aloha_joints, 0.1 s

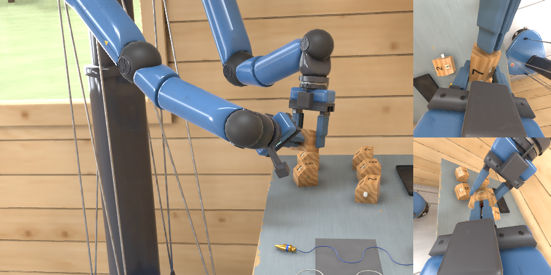R joints -11 40 36 69 -92 -150, 567 89 162, -29 89 -34, 60 45 66, 8. L joints -3 18 94 12 -109 -64, 549 147 141, 6 -20 -98, -95 -31 1, 51. Torso joints 739. Camera 1561 -844 557, -79 55 -27, 58 81 -6
[-0.052, 0.322, 1.646, 0.212, -1.894, -1.125, 0.54, -0.189, 0.703, 0.628, 1.203, -1.608, -2.621, 0.08, 0.739]

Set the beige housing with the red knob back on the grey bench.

[-0.053, 0.322, 1.647, 0.212, -1.896, -1.124, 0.45, -0.189, 0.703, 0.624, 1.206, -1.602, -2.648, 0.00, 0.739]
